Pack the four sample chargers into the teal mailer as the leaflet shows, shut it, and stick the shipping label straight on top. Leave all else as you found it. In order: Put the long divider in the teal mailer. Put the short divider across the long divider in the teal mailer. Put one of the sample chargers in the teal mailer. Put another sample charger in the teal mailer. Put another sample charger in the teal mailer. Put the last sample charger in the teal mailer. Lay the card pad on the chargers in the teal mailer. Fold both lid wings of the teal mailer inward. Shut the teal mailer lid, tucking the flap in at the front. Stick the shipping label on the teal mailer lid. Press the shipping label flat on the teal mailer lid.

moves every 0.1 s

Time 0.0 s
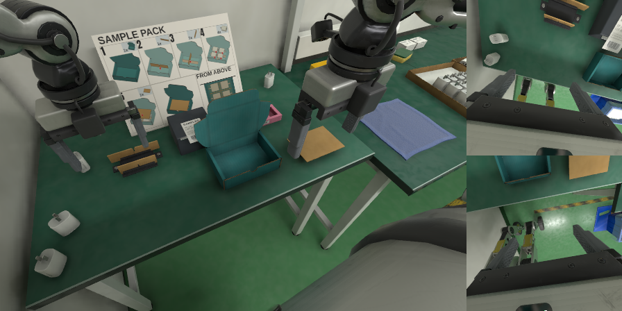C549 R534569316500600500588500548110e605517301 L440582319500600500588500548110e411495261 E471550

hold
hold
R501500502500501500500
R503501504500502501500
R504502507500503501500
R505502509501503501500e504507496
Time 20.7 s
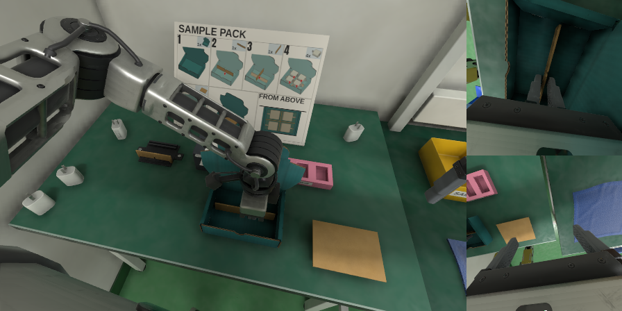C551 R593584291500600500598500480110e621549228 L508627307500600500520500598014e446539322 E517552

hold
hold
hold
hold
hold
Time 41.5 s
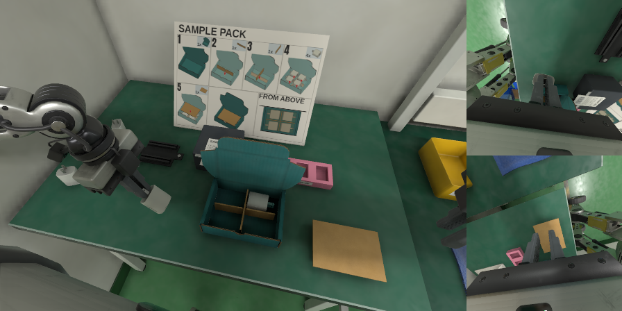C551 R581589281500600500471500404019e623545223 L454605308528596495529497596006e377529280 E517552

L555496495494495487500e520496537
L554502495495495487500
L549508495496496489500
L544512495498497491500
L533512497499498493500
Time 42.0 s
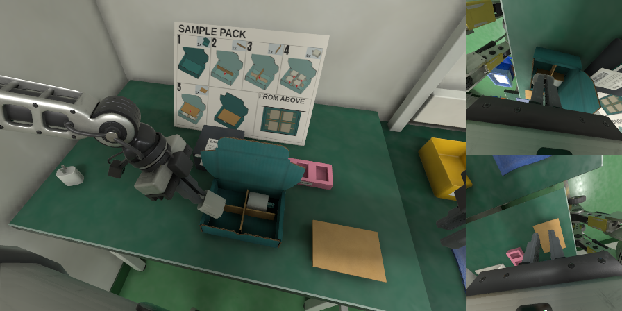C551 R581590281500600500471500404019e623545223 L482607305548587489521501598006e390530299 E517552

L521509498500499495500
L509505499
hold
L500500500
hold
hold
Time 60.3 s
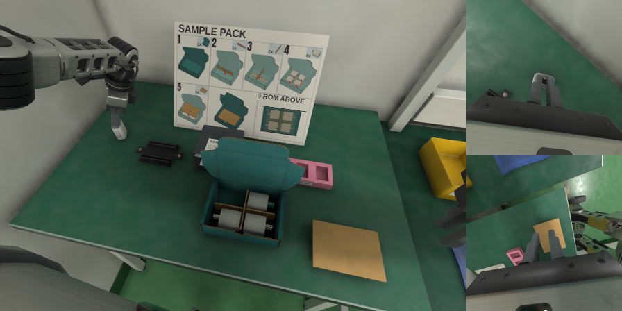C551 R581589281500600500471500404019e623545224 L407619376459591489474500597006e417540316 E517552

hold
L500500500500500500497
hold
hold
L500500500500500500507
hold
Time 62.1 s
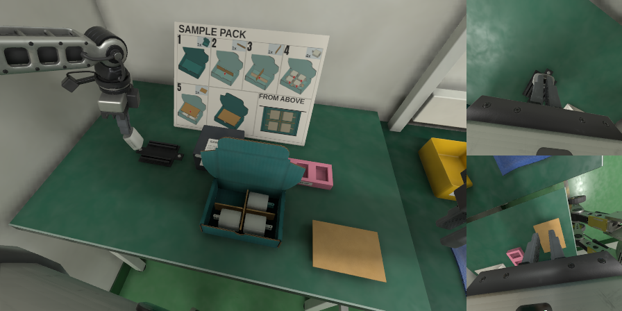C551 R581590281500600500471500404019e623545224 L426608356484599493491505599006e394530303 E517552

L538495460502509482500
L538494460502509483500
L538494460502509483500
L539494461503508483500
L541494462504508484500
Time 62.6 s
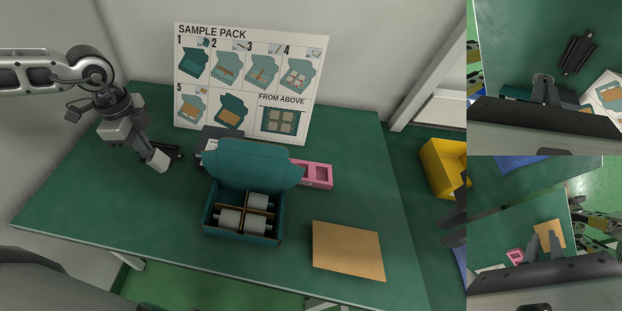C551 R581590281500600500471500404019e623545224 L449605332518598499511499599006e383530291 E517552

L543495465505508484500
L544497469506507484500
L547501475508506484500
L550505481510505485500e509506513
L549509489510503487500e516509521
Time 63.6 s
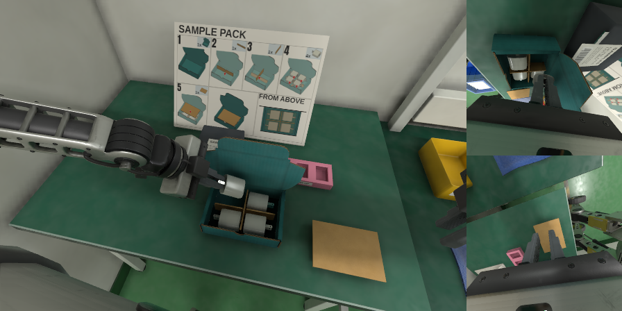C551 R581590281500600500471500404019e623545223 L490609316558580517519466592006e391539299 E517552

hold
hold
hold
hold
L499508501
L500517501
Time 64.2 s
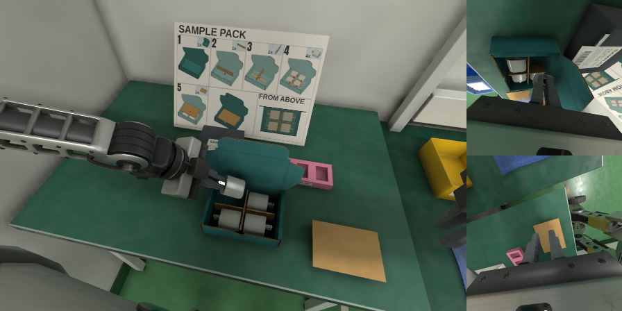C551 R581590281500600500471500404019e623545224 L490611317558580518519466592006e391540299 E517552

L501525500
L501529500500499502500
L500522501501497507500
L499511502503496511500e514507511
L499505501503495513500
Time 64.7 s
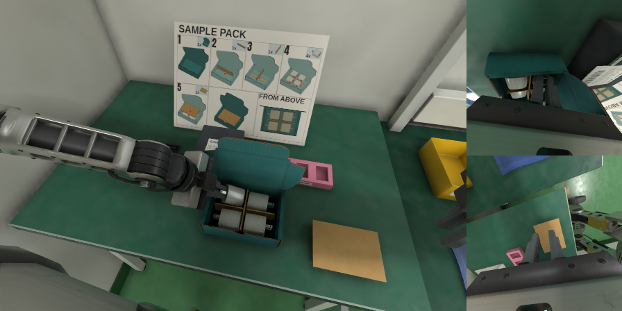C551 R581590281500600500471500404019e623545224 L490621318548585523519465592006e397546302 E517552

L498506501502495514507
L499507502502495514500
L498508502503495514500
L498507502503495513500
L499507502502496511500
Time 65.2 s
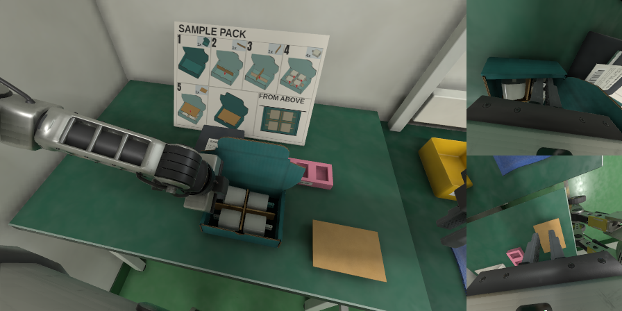C551 R581589281500600500471500404019e623545224 L489624318524592530518465592006e407550309 E517552

L500509502502497510500
L499509502502497508500
L499508501501498506500
L500507501501498505513
hold
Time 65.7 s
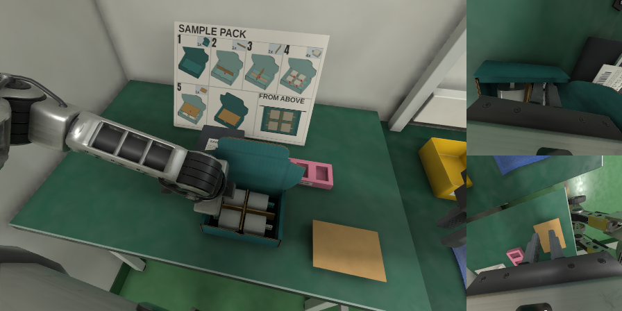C551 R581589281500600500471500404019e623545224 L489628319511594533518465592006e416553312 E517552

L500501501500500501500
hold
hold
hold
hold
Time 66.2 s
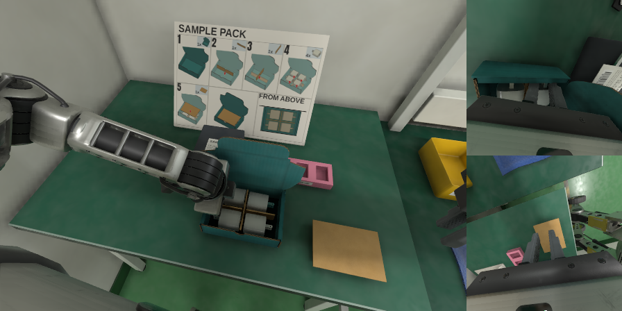C551 R581589281500600500471500404019e623545224 L489628320510594533519466592019e416553312 E517552

hold
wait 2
R494504501500500499500 L499493497
R487509503500499498540 L498484494
R479516505499498497540 L497474491500500501500
R471521507499498497540 L494467489498500502500e495482504
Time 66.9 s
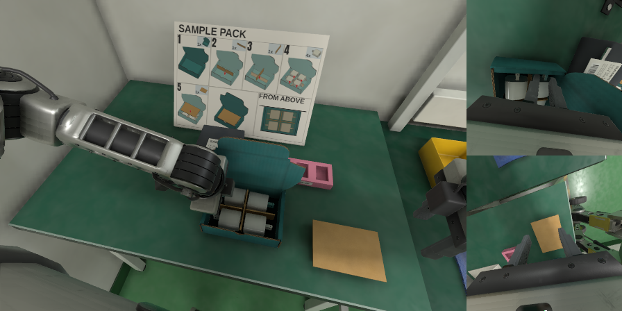C551 R575593282503600499472500404055e621549229 L488622317510594533519466592019e415551312 E517552

R466525508499498496540 L488461488494501506500
R463527508499497495540e479521537 L482457488491501509500
R462528509499497495516e478515539 L479455492490500510500
R462527509499497495500e477509539 L478453498490500510500
R464525508499497496500e474510535 L479453502491499509500
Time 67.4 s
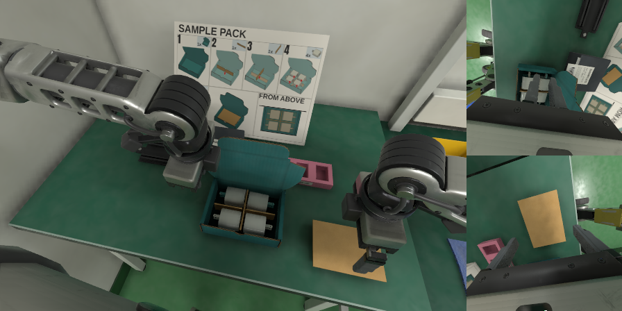C551 R553610287513599497478500402109e609560249 L478595312495598517524485596019e410536314 E517552

R468522507499498497500e475508529 L479453504492498507500
R476517505499499497500e481502524 L478453504494498506500
R485511504500499498500 L477453504496499505500
R493506502 L477454502498499504500
R498502500 L477454500499499503500
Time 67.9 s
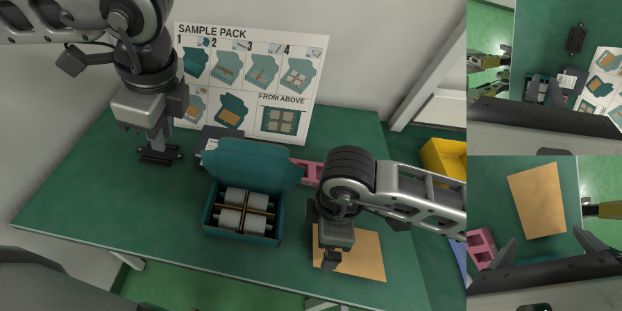C551 R544617290517599497480500402109e600562260 L465569314486599509522494597019e402523310 E517552

L477454498499499503500e484472485
L476455499498499503500e485466482
L478457499498499503500e487468481
L480462500498499503500e490473482
L485471501498499503500e494478486
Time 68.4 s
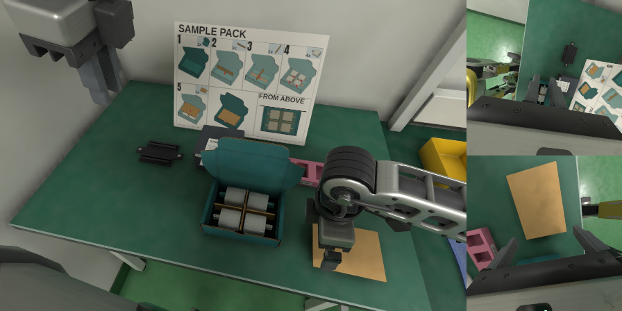C551 R544617289516599497480500402109e600562260 L454546313481598506520498598019e395507300 E517552

L491480501e497485491
L496490501
hold
hold
hold
hold
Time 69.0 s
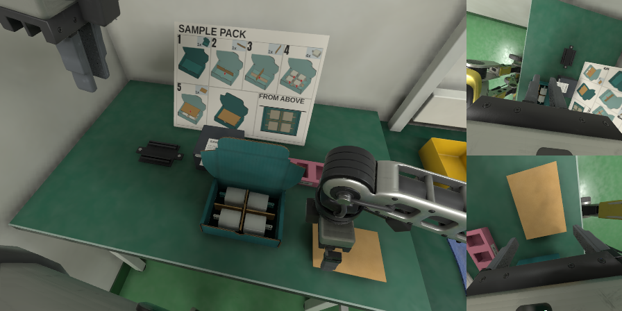C551 R544617290516599497480500402109e600562260 L452542314480598505520499598019e394504297 E517552

R501506499
R502512499
R503517499
R504520500
R503517499
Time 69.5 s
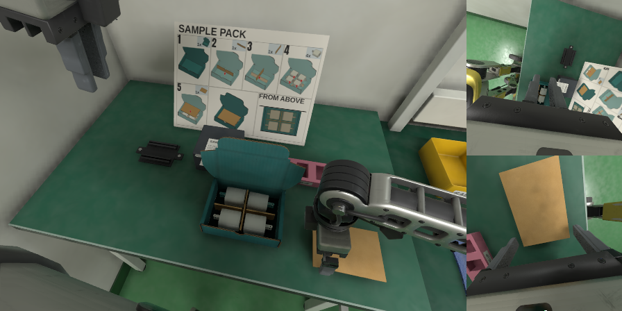C551 R545625289516599496480500402109e600564258 L452542314480598505520499598019e394504297 E517552

R502512499
R501506500
hold
hold
R500500500500500500497
hold
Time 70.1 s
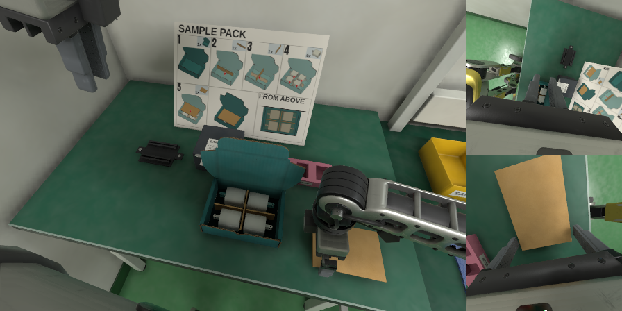C551 R546627289516599497480500402106e600565257 L452542314480598505520499598019e394504298 E517552

R500500500500500500497
hold
R500500500500500500497
hold
R500500500500500500497
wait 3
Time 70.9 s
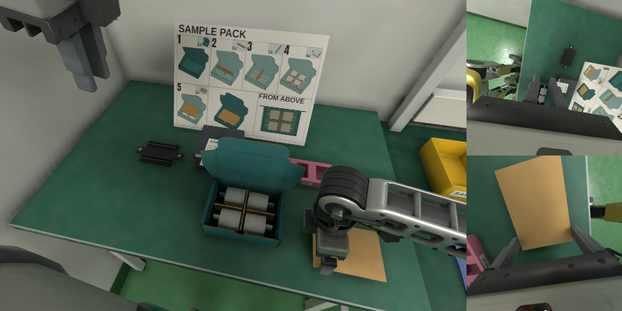C551 R546627289516599497480500402101e600565257 L452542314480598505520499598019e394504298 E517552

R500492500
R497483501
R485478504501500501500
R472477508502500502500
R460480512502500503500
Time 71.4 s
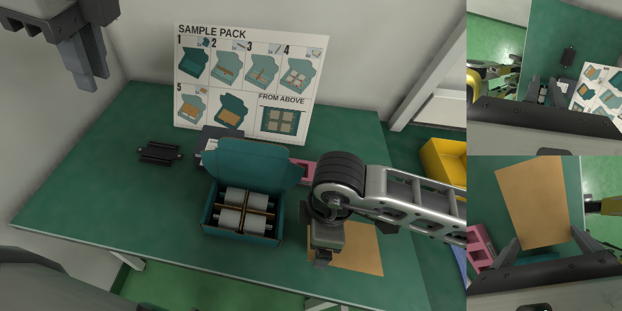C551 R541620290515599498480501402101e597564262 L452542314480598505520499598019e394504298 E517552

R453483516503500504500e469496530
R450487516504500504500e466491531
R450489516504500503500
R449491514504500502500
R449493513505500502500
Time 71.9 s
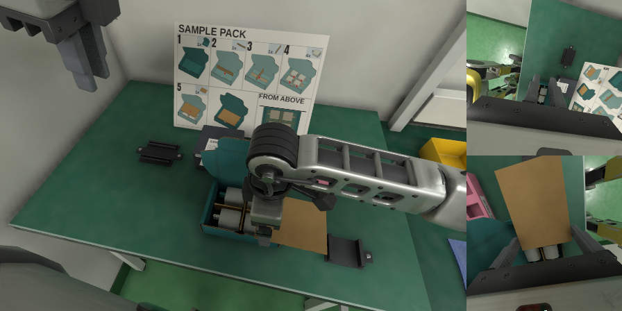C551 R512611299509599505480506402101e576561277 L452542314480598505520499598019e394504298 E517552

R452494513505500503500
R456495513505500504500
R466496511505499504500
R478498508504499503500
R490499505
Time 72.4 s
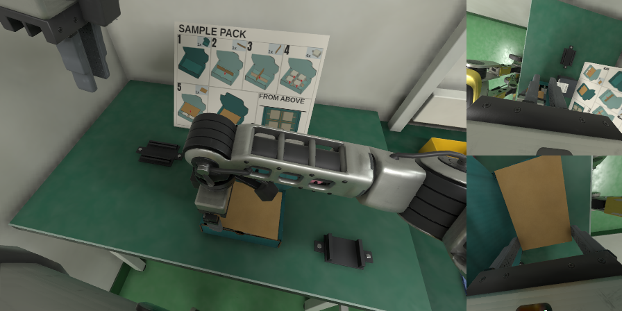C551 R492609305504599513480513403101e559560282 L452542314480598505520499598019e394504298 E517552

hold
R500500500
hold
hold
R501506504
R502512509
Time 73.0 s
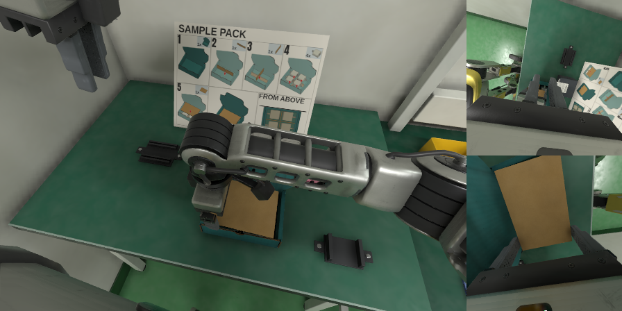C551 R490610306503599514480514403101e559560282 L452542314480598505520499598019e394504298 E517552

R502516510
R502517509
R502514506
R501510503500499501504
R500506501
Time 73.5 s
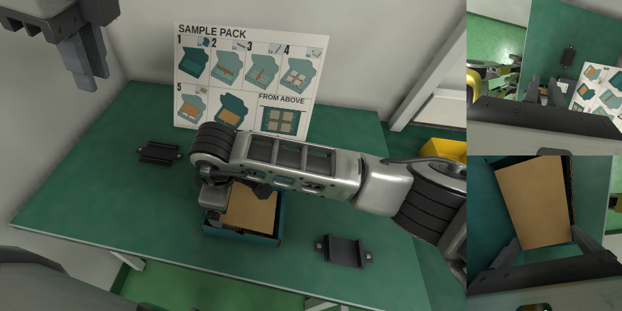C551 R491617310503599513480514403101e559562281 L452542314480598505520499598019e394504297 E517552

R500502500500500500500
hold
hold
hold
R500491500
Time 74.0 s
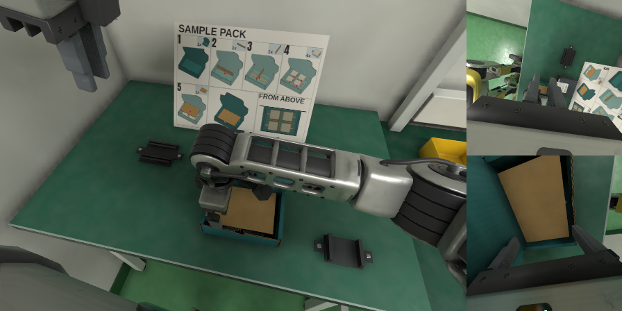C551 R491618310502599514480514403105e559563281 L452542314480598505520499598019e394504298 E517552

R500481498
R501470491e503493503
R504461486500500499497e505489505
R516458483499500498500e516474509
R529459483498500497497e527458511
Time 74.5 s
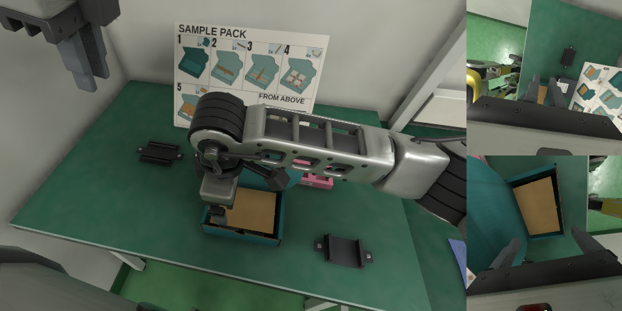C551 R496598304504599513481514403099e563555284 L452542314480598505520499598019e394504297 E517552

R536460485497501497500e533450508
R538460488496501497497e534446503
R538459492496500497500e534445497
R539459494496500496497e531454492
R539459494495501496500e529457487
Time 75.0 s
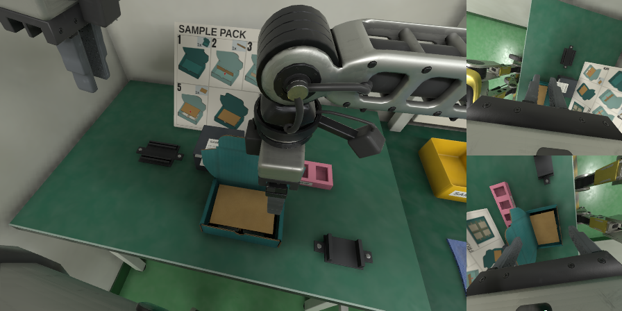C551 R517576299510599507481509402093e581528284 L452543314480598505520499598019e394504298 E517552

R540459494495501497497e528455482
R539458494496500497500e529457477
R539458494497500497497e524458474
R539459493497500496500e522460471
R538460493496500496497e519460467
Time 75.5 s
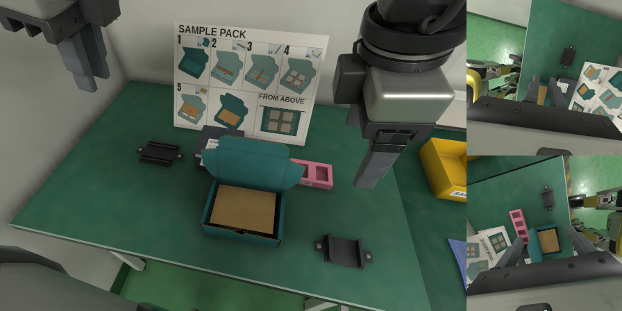C551 R539553295516599501481504402084e596505271 L452542314480598505520499598019e394504298 E517552

R536461494496501497500e515464467
R534463494497501497497e512469468
R526472496498500498500e507475473
R517482498498500498497e502483482
R508491499e500491492
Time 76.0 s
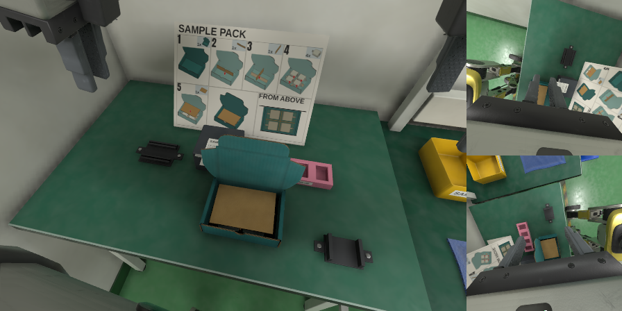C551 R553538293520598496480500402078e602489256 L452542314480598505520499598019e394504298 E517552

R502498500500500499497
hold
R500501500500500500497
R500500500
R500500500500500500497
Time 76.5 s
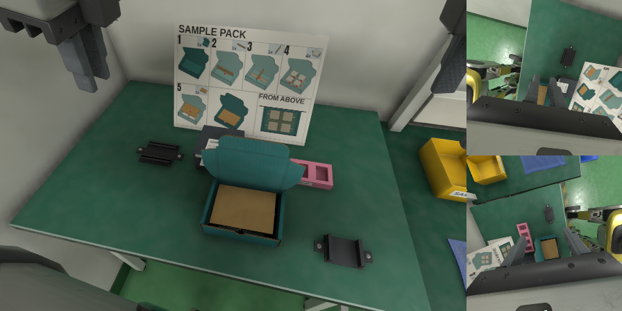C551 R553538293520598496480500402072e602489255 L452542314480598505520499598019e394504298 E517552

hold
R500500500500500500497
hold
R500500500500500500497 B494500503
B481500508
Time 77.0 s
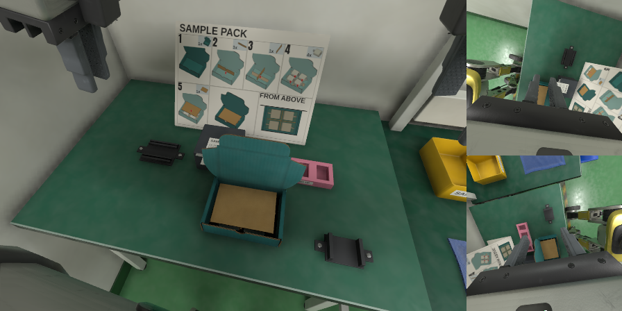C551 R553538293520598496480500402063e602489255 L452543313480598504520500598019e394504298 E517552

R499499498500500500497 B466500515
L498499497500500500500 B454499521
R499499498501500500497 B446499524
R500500500 L500500499 B444499525
R500500500500500500497 B446499524
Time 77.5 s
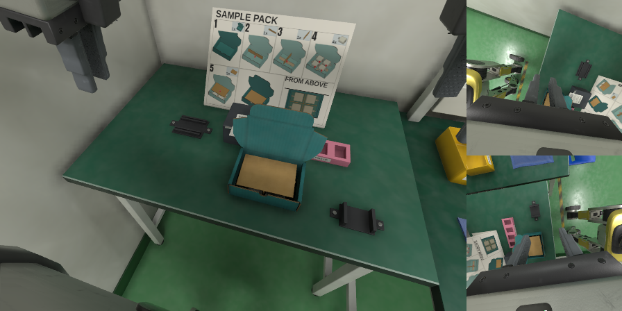C551 R553538293520598496480500402054e603489257 L452543314480598504520500598019e396504302 E517552

B453498522
R501500501500500500497 B463499517
B477500511
R501501502500500500497
hold
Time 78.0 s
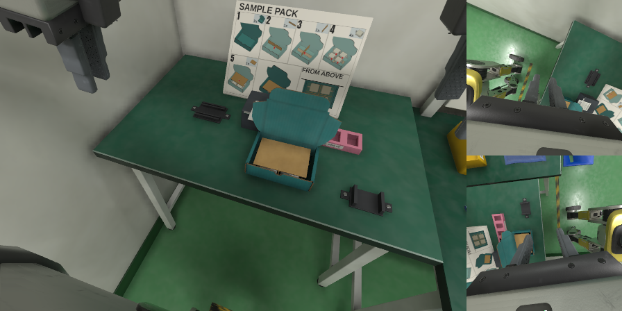C551 R553537293521598497480501402048e602489256 L452542314480598505520499598019e394504298 E517551

R501501502499500500497
hold
R499499498500500500497
R500500500
R500501501500500500497
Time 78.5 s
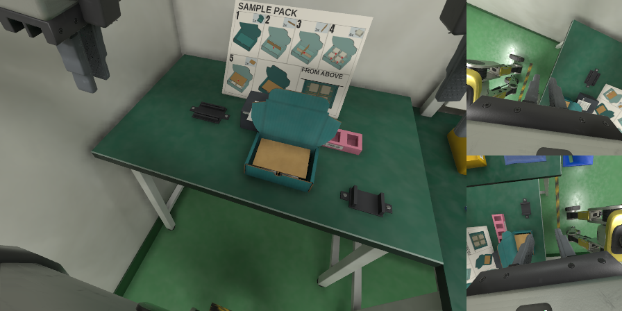C551 R553538293520598496480500402039e602489255 L452543314480598504520500598019e394504298 E517552

hold
R500500500500500500497
hold
R500500500500500500497
R500501500 L500501500
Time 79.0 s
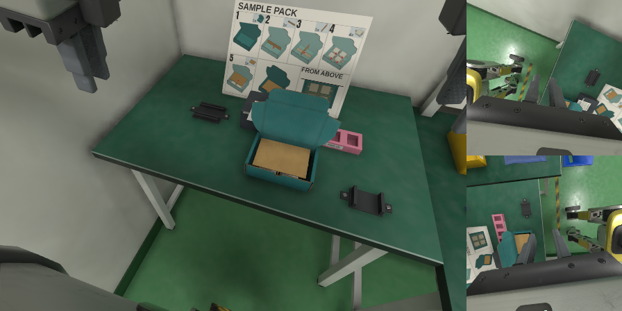C551 R553538293520598496480500402033e602489255 L452543314480598504520500598019e394504298 E517552

R500505500500500500497e500505500 L500505500e500505500
R500510500e500511500 L500510500e500511500
R500516500500500500497e500516500 L500515500e500516500
R500520500e500519500 L500520500e500519500
R500524500500500500497e500522501 L500525500e499522500
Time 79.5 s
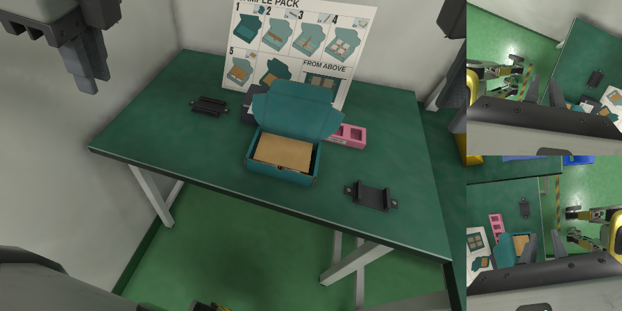C551 R553539293521598496480500402024e602488255 L452543314480598504520500598019e394503298 E517552

R500525500e501523501 L500526500e499523500
R500523500500500500497e500521500 L500522500e500521500
R500520500e500520500 L500519500e500520500
R500519500e500520500 L500519500e500520500
R500520500e500520500 L500521500e500521500
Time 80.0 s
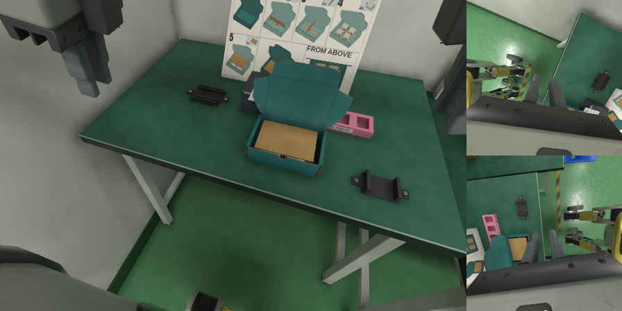C551 R553540293520598496480500402021e602488256 L452544314480598504520500598019e394503298 E517552

R500520500e500520500 L500520500e500520500
R500520500e500520500 L500519500e500519500
R500520500e500520500 L500520500e500520500
R500519500e500520500 L500519500e500520500
R500519500e500519500 L500519500e500519500
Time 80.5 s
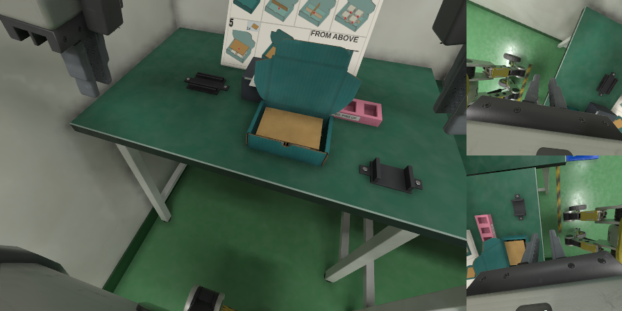C551 R553539293521598496480500402021e602489256 L452544314480598504520500598019e393504298 E517552

R500519500e500519500 L500519500e500519500
R500519500e500519500 L500519500e500519500
R500519500e500519500 L500519500e500519500
R500518500e500519500 L500518500e500519500
R500518500e500519500 L500519500e500519500
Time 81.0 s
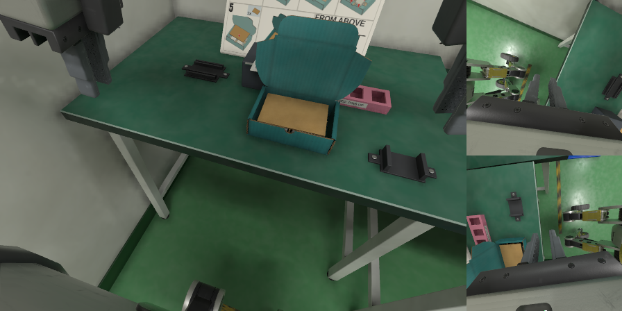C551 R553539293521598496480500402021e602489256 L452544314480598504520500598019e393504298 E517552

R500518500e500518500 L500518500e500519500
R500515500e499517499 L500515500e501517500
R500510500e499514499 L500510500e501513499
Le501507500
R500501500 L500501500
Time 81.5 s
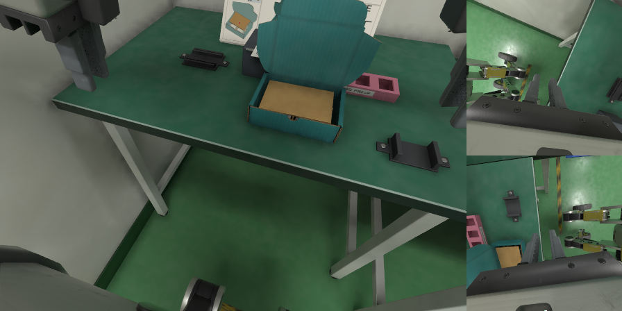C551 R553537293521598496480500402021e602489255 L452542314480598504520500598019e394504298 E517552

hold
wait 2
E499499
E485490
E460474
E438459
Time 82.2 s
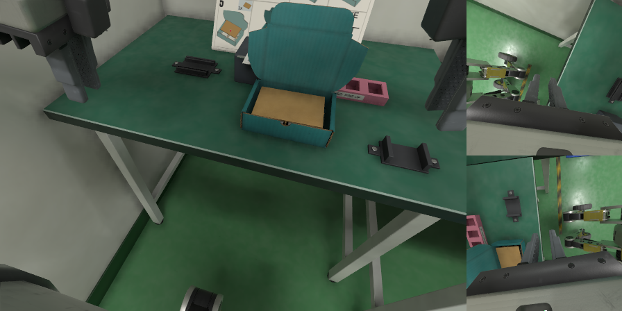C549 R549539296521598497486500401021e600490261 L447543310479598503514500599019e390505291 E514549

E434456
E453468
hold
hold
hold
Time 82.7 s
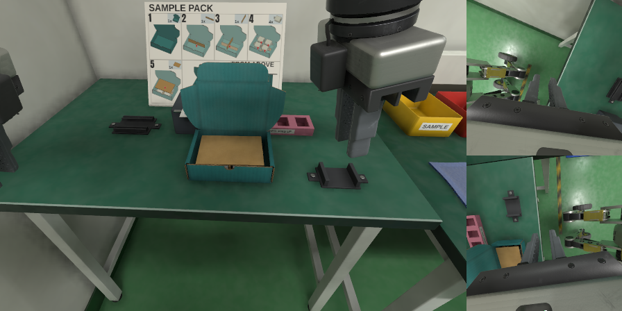C540 R532542304521598502509500400021e590493282 L429547294479598498491500600019e379508262 E500540

hold
hold
hold
R498500507500501504500 L504500508500500499500e504494503
R495499517500501510500 L509500518500501497500e508489507
R492499529500502517500 L516500530500502495500e513490515
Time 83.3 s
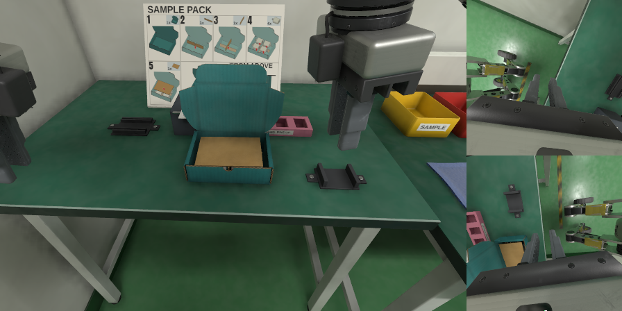C540 R530542309510599502509501400021e591495282 L432547300482598498492500600019e380506263 E500540

R488498539501502522500 L521500539500502494500e518493523
R486498547500503526500 L524501546499502493500e522495528
R485497550500503528500 L525501549500503492500e524497529
R486495551500503529500 L526501549500503492500e525499528
R487493551500503529500 L526500549501502492500e528500528
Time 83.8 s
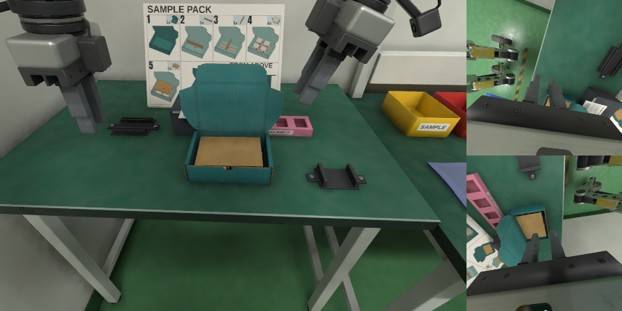C540 R523540335461592502502503400021e595507286 L445547325496600497496503600019e392503278 E500540

R487492551500503529500 L526499550501502492500e530502527
R486493550499503529500 L525499550501503492500e533503527
R485496547498503527500 L525499550501503492500
R484499541498502523500 L525499549501503492500
R486501529499501517500 L524501545501503493500
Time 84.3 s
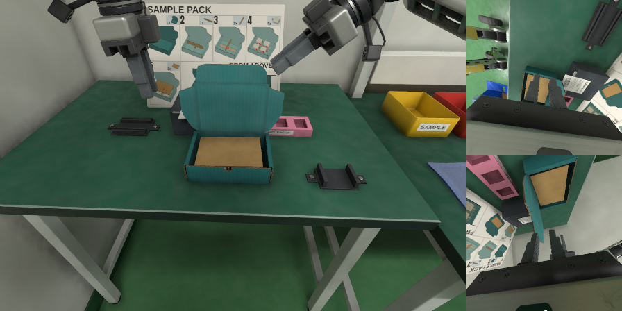C540 R515538360422563502497499400021e588520294 L459547352510599497502502600019e412506293 E500540

R489502518499501511500 L522503541501502494500
R493501509 L519504532501501495500
L514504522500501496500
R499499500501500500500 L507502512
hold
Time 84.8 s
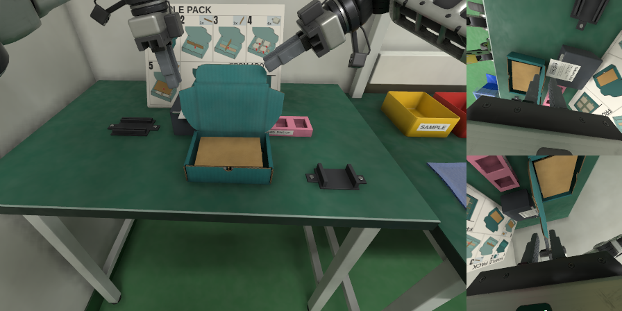C540 R513538364418558502496498400021e583523297 L466549365517598497504502600019e433510301 E500540

L500500501
hold
hold
R496503500 L501506500
R491506501499500500500 L502512500
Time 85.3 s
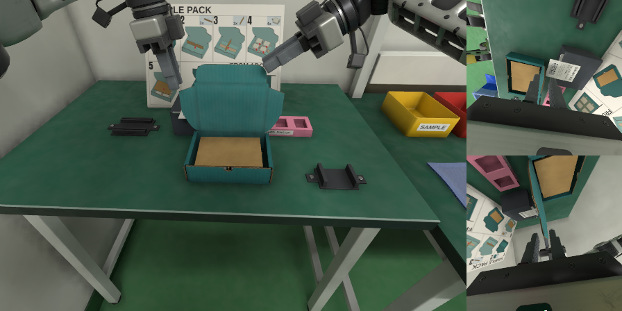C540 R512539364418558502496498400021e583523297 L467550365517599497504502600019e432510301 E500540

R487510501 L503518500
R486511501 L503521500
R487509500 L503518500
R490506500500500500495 L502513500500500500495
R495504500 L502507500
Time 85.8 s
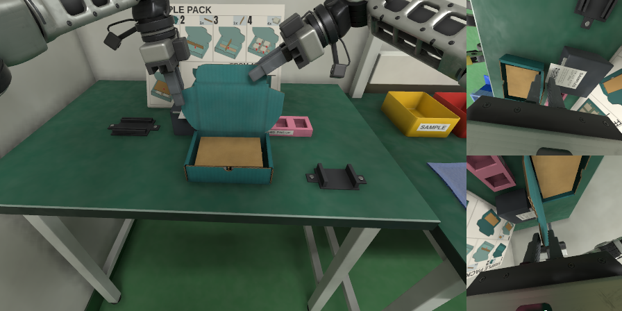C540 R505543364418558502496497400016e580525299 L468559365517599497504502600014e430515301 E500540

R498501500500500500495 L501502500500500500495
R500500500
R500500500500500500497 L500500499500500500497
hold
R500500500500500500497 L500500500500500500497
